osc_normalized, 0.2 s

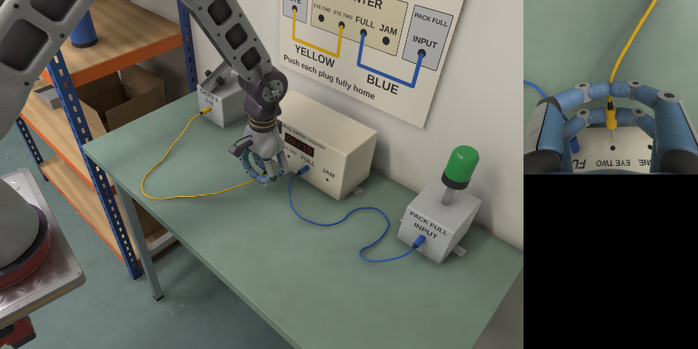R 802 -64 36, 0 0 -100, -12 99 0, 0, tips 18 -7 130, 18 5 130, -18 11 129, -18 -12 129. Camera 376 -625 693, 44 59 -68, 79 -61 -1

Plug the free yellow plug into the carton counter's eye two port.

[0.053, 0.012, -0.011, 0.000, 0.000, -0.037, 1.00, 0.000, 0.000, 0.000, 0.000, 0.000, 0.000, 0.000, 0.000, 0.000, 0.000, 0.000, 0.000]
